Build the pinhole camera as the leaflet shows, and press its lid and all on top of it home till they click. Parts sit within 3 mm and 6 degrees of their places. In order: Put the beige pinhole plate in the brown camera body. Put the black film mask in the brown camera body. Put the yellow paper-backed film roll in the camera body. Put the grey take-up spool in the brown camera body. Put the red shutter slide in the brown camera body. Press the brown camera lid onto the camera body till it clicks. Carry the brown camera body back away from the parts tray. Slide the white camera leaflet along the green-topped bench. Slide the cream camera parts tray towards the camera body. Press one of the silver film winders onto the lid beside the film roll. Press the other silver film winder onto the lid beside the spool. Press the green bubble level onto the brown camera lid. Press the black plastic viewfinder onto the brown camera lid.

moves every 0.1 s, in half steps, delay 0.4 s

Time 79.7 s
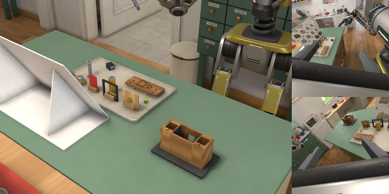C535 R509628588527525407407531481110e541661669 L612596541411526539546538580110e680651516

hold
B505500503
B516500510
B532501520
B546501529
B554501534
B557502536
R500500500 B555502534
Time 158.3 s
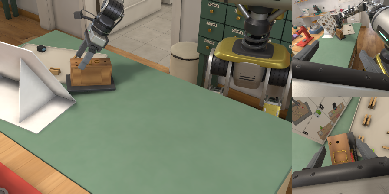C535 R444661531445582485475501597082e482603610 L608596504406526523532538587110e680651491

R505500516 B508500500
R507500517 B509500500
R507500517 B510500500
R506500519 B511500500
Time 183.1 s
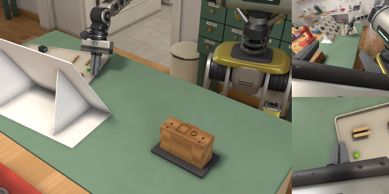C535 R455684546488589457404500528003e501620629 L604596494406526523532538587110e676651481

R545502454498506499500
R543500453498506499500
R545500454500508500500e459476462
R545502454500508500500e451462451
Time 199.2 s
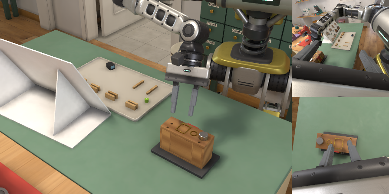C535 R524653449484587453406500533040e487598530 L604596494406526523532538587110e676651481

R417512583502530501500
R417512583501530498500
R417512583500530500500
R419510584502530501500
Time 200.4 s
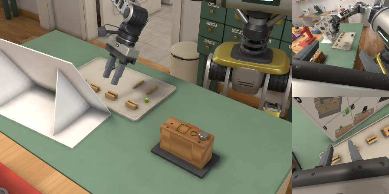C535 R471660502461588474445500583040e474606586 L604596494406526523532538587110e676651481

R421512580500528500500e523514546
R425516576502526501500e520512535
R433520571503526499500e514506525
R446526557500522500500e511504517
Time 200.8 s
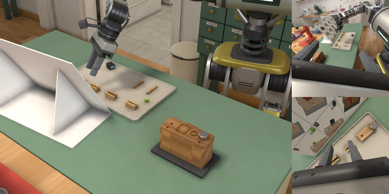C535 R454663519456588483465500593040e479608601 L604596494406526523532538587110e676651481

R462532541500514500500
R480522521
R494510508502502501500
hold
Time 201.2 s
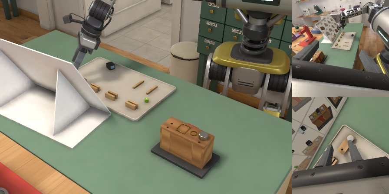C535 R438666536454589493484500599040e483611609 L604596494406526523532538587110e676651481

R501498498
hold
hold
hold
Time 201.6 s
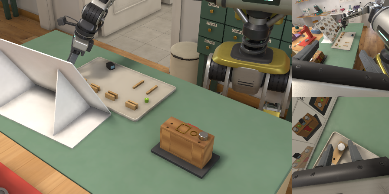C535 R432670542454589496490499600040e484611610 L604596494406526523532538587110e676651481

R501498498
hold
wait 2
R500514500
R498526499498500499500
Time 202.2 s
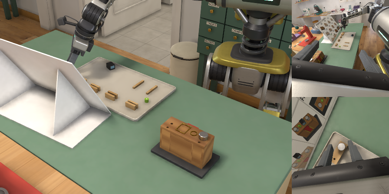C535 R433670541454588496491499600040e483611610 L604596494406526523532538587110e676651481

R498530499
R500526500
R500522500
R500518500
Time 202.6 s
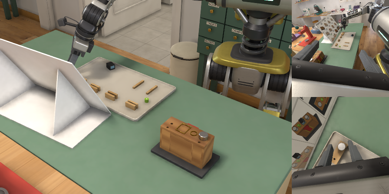C535 R433672541454589496491499600040e483611610 L604596494406526523532538587110e676651481

R500512500
R500504500
hold
R500500500500500500460
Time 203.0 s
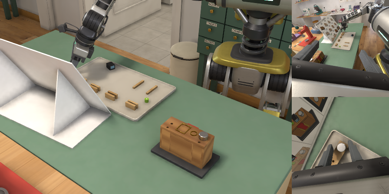C535 R432677541454589496490500600040e483610609 L604596494406526523532538587110e676651481

R500500500
hold
hold
hold
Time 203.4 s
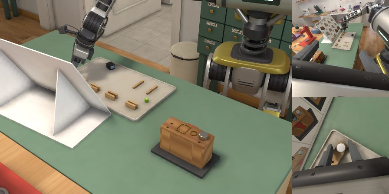C535 R432678541454589496490500600040e483610608 L604596494406526523532538587110e676651481

hold
R500486500
R500474500
R500468500
R500468500
R500464500
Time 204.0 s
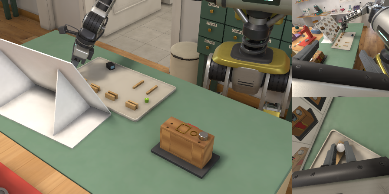C535 R432678541454589496490500600022e483610608 L604596494406526523532538587110e676651481

R502458496
R511442488500496500500
R522426476500492500500e497504494
R541428454500484500500e491504484
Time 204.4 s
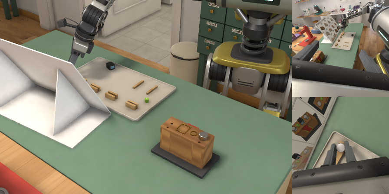C535 R432671541454589495490500600022e483610610 L604596494406526523532538587110e676651481

R557444435500478500500
R568466423502472501500
R573484419502470501500
R577494416500470500500
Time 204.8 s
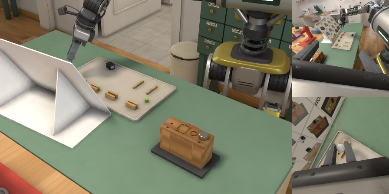C535 R436658537454589493486500599022e483611610 L604596494406526523532538587110e676651481

R578496415498470499500
R578498415499470497500
R577498416501470498500
R577498416500470500500
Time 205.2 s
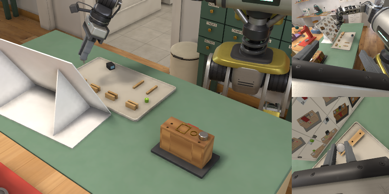C535 R451651521456588485466499594022e479609603 L604596494406526523532538587110e676651481

R578498417498468499500e489482424
R578498417498468499500e493478419
R578496417500470500500e496476418
R578496417500470500500
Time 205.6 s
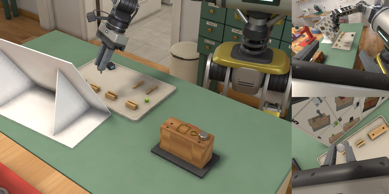C535 R467651503461589476447499585022e475606589 L604596494406526523532538587110e676651481

R578496417500470500500
R578498417498470499500
R578498417498470499500
R578498417498470499500
